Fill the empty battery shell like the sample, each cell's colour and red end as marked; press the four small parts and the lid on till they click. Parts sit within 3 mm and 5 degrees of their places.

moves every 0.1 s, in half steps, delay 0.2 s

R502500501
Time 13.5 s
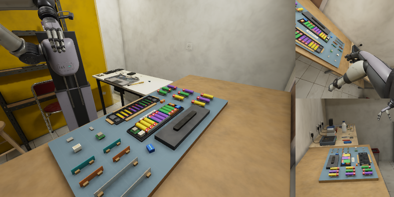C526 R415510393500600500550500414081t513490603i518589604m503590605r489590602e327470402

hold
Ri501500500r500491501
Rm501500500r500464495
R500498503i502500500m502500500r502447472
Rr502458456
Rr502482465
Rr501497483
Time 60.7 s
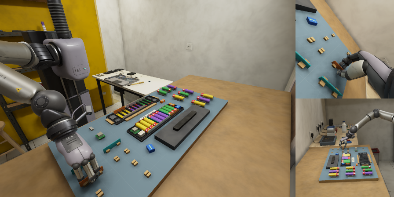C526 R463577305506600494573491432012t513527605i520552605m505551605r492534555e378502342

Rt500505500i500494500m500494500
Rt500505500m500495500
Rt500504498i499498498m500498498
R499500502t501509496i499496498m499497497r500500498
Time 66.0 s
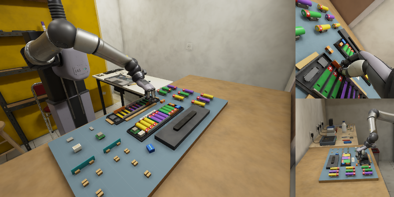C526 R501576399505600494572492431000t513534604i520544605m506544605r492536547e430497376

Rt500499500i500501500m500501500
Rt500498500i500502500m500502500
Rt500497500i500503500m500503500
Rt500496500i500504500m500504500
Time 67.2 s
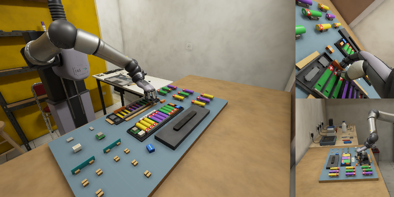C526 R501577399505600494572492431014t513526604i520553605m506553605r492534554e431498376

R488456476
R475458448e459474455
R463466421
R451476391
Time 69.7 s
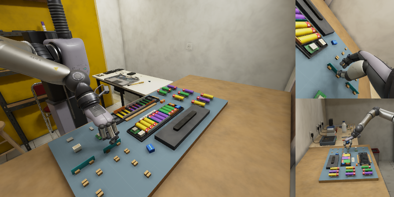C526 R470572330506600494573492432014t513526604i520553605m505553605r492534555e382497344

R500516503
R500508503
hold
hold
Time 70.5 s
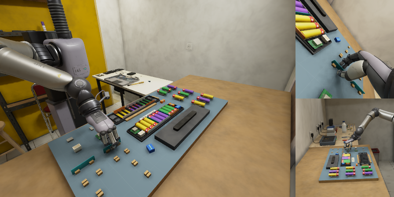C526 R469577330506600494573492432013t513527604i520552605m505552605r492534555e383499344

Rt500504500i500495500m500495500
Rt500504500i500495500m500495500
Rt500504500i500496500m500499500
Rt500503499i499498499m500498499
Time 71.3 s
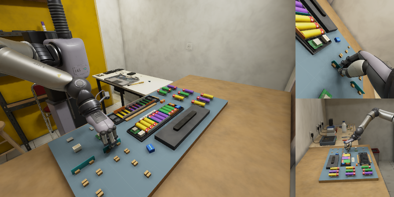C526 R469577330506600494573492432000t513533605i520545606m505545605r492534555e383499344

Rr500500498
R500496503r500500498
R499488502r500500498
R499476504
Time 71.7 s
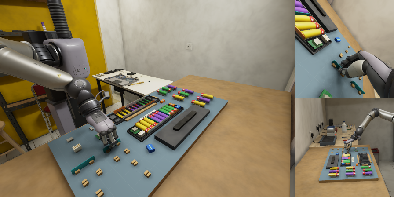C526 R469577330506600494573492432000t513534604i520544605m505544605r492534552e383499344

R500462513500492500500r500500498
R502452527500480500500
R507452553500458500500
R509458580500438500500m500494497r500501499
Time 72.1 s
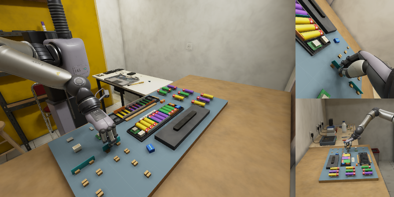C526 R469575331506600494574492433000t513534604i520544605m505544605r492534550e382498344

R513470607500416500500
R514480625500400500500e497480508
R515488631500394500500e511482509
R516492629500396497500i499494498r500501499e519502502
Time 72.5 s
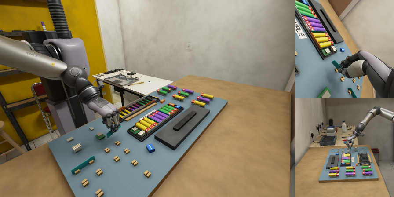C526 R470569339507600496587492451000t513534604i520544605m505544605r492534548e379495345

R518496630500396497500e523534490
R518500633501392498500
R518504630501394498500
R516508623503400500500
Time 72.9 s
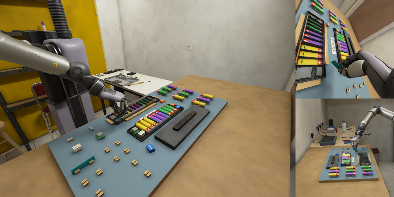C526 R473567361508600500599492511000t513534604i520544605m506544605r492535547e381494345

R513510601504418498500
R510512576502438497500
R504514546501462498500
R502518524
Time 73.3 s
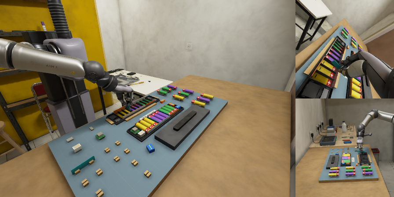C526 R476568380506600505579493560000t513534604i520544605m506544605r492535547e389504344

R500516513500492500500
hold
hold
hold
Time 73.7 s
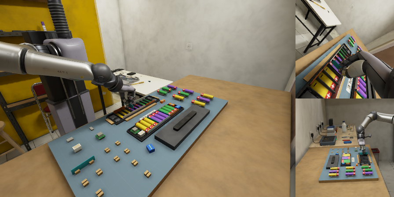C526 R477571386506600506568492573000t513534604i520544605m506544605r492535547e393507344

hold
R502500501499500502500
R503500502496500502500
R503506502
R502510501
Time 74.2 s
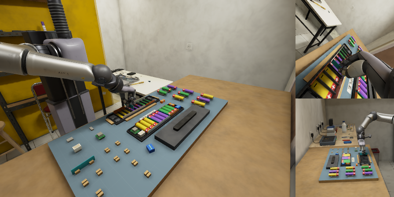C526 R477572386505600506568492573000t513534604i520544605m506544605r492535547e393508344

R500516503499500502500
R499518502
R500518503
R500514503
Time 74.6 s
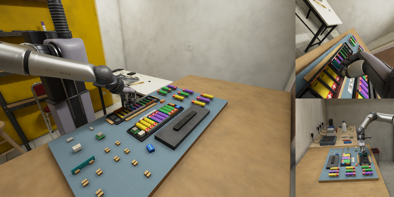C526 R477573386505600505568493573000t513534604i520544605m506544605r492535547e394507344

hold
hold
hold
Rt502512496r500501500
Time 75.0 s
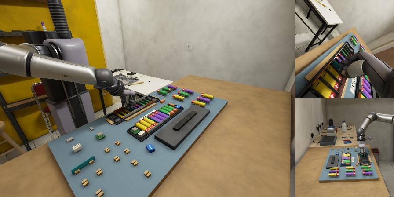C526 R477576386504600505568493573000t513534604i520544605m506544605r492535547e395508344

hold
hold
R499502502
R499506502t502509497i499495498m499495498
Rt501503499i500498499m500498499
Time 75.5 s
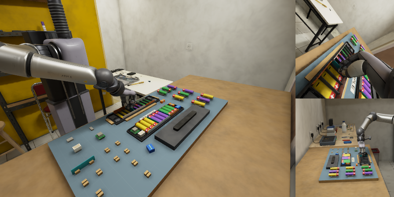C526 R477576386504600505568493573000t513534604i520544605m506544605r492536547e395509344

Rt500499500i500501500m500501500
Rt500498500i500502500m500502500
Rt500497500i500503500m500503500
Rt500496500i500504500m500504500
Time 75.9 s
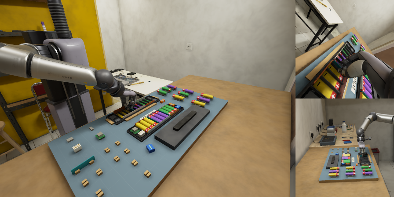C526 R477577386504600505568493573000t513532605i521545606m506545606r492536547e395509344

Rt500495500i499507500m500507500r500498504
Rr500499504
Rr500499504
R500498503r500499504
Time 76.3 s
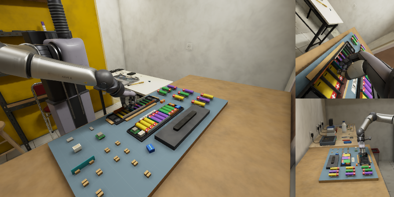C526 R477577386504600505568493573010t513528605i520550605m506551605r492535549e395509344

R500496503r500499504
R500484503
R500472500r500500502
R496460492500508500500
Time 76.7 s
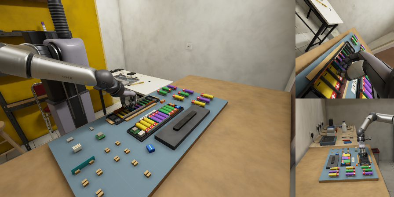C526 R477576386504600505568493573014t513526604i520553605m506553606r492534554e395509344

R491456475500516500500e469482494
R482460445500534500500e445476490
R472466415500552500500e426476488
R463476388500572500500e409470490
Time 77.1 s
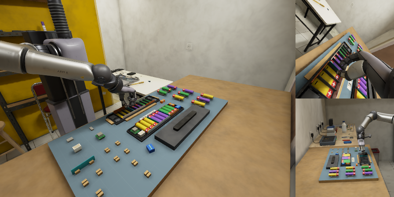C526 R476571384505600505571493570014t513526604i520553605m506553606r492534555e393506344

R458484368501584498500e404470494
R454492358501592498500e407472499
R453496352501594498500e415480502
R451498351500596500500e426490504
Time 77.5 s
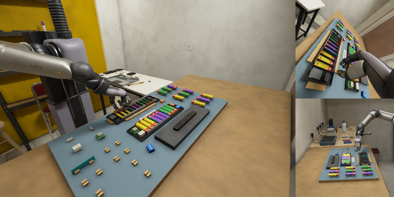C526 R471567366506600503592493538014t513526604i520553605m506553606r492534555e380502342

R452498349500596500500
R452500349498596499500
R452502349498596499500
R456508357498590499500
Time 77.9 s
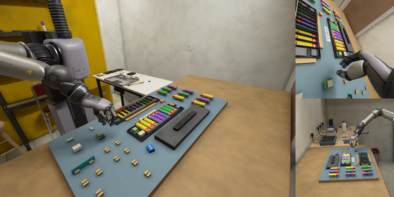C526 R463567342507600500599493488014t513526604i520553605m506553606r492534555e368500343

R460514373498582499500
R470518401497564500500
R477518432497546500500
R488514463
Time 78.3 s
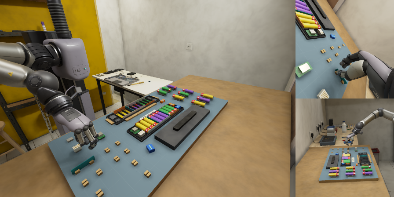C526 R456569320507600496582492444014t513526604i520553605m506553606r492534555e363502343

hold
hold
hold
R500498500
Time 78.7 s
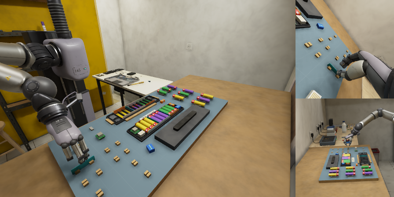C526 R454571313506600494573492432014t513526604i520553605m506553606r492534555e364502343

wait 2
R500510503
R499520504
R499530504
R500530503
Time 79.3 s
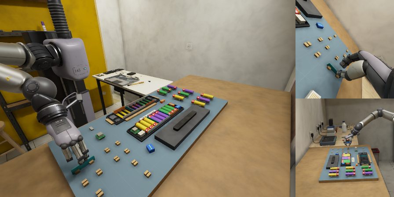C526 R454572313506600494573492432014t513526604i520553605m506553606r492534555e364502343

R500524503
R500518503
hold
hold
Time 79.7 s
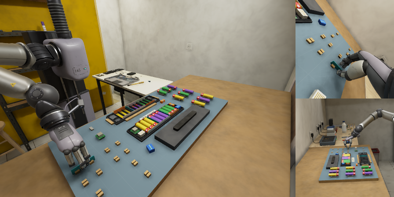C526 R454576313506600494573492432014t513526604i520553605m506553606r492534555e366503342

hold
Rt500504500i500495500m499495500
Rt500505500m499494500
Ri500494500m500494500
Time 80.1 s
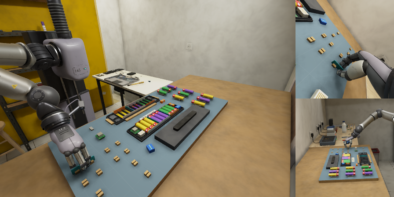C526 R454577313506600494573492432014t513526604i520553605m506553606r492534555e366504342

Rt499505500i500494500m500494500
Rt499504500i500494500m500494500
Rt500505500
Rt500503499i500497499m500498499
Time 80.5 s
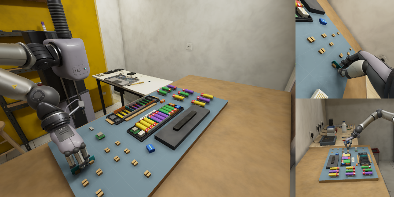C526 R454577313506600494573492432001t513532605i520546606m505545606r492534555e366504342

Rt501508497i499496498m500496497r500500499
Rt502512495i498494497m499494496r500500497
Rt502513495
Ri498494497r500500498
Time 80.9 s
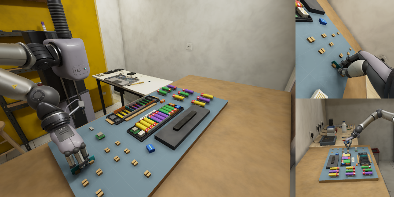C526 R454577313506600494573492432000t513533605i520544606m505544606r492534555e366504342

Rr500500498
Rm500494496r500500498
Rr500500498
hold
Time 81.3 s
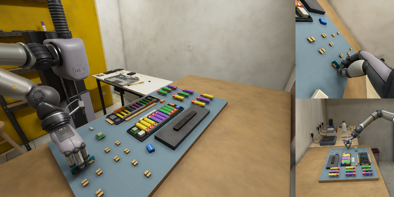C526 R454578313506600494573492432000t513534604i520544605m504544606r492534552e366504342

Rr500500498
hold
R502496501
R502488501t501511495m500494497r500501498
R502476504
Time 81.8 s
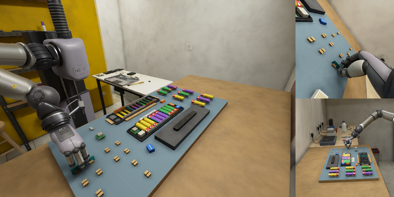C526 R454577313506600494573492432000t513534604i519544605m505544605r492534549e366504342

R505462514500494500500e486500502
R510452530500486500500e482494504
R521452557500470500500t501511496r499501499
R534458587500456500500
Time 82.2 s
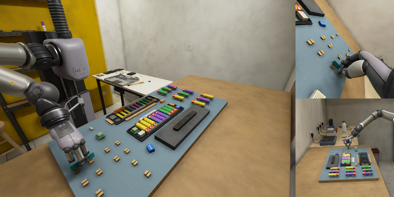C526 R454574314506600494574492433000t512534604i519544605m505544605r492535547e365503342

R548470618500440500500
R556480640500428500500
R560490651500422500500
R559494655501418498500e559474505
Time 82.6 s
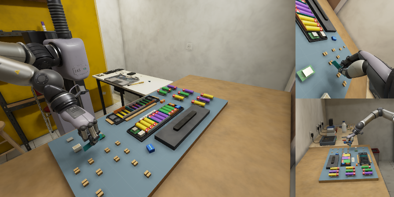C526 R460568327507600496588492453000t512534604i519544605m505544605r491536546e365501343

R561498656501418498500e571480507
R563498657501418498500e578488507
R563500657500418500500e588502507
R563500657500418500500e591518507
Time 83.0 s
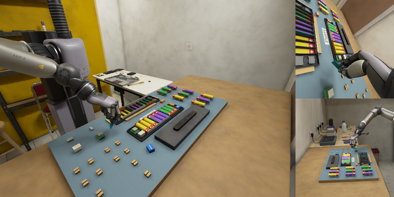C526 R469567351508600500600492495000t512534604i519544605m505544605r491536546e373496344

R563500657501418498500e595534508
R563502657501418498500e600548512
R557504648501422498500
R551508633501430498500
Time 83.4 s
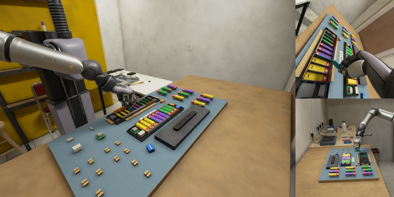C526 R478567372507600502594492533000t512534604i519544605m505544605r491536546e387497345

R539512603501446498500
R526514574501462498500
R515516542
R507516521
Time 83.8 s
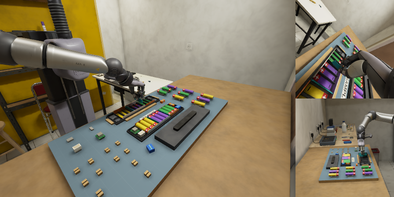C526 R488569395506600505573492568000t512534604i519544605m505544605r491536546e403505348

R502512507
hold
hold
hold
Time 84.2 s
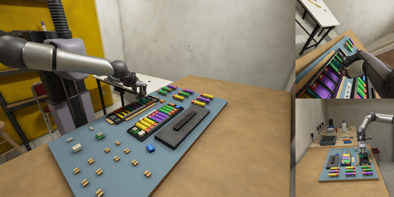C526 R489571399506600506568491573000t512534604i519544605m505544605r491536546e407508350

hold
R499500504496498502500
R499502504495498504500
R499508504495498504500
R500512503
